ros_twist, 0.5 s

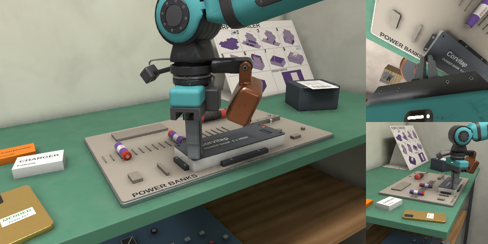R 412 186 900, 0 0 -100, 69 -72 0, 7. Camera 25 431 1106, 82 -47 -32, -51 -86 -5

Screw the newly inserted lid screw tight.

twist: {linear: {x: -0.001, y: 0.000, z: -0.001}, angular: {x: 0.00, y: 0.00, z: 1.78}}
gripper: {position: 0.022}
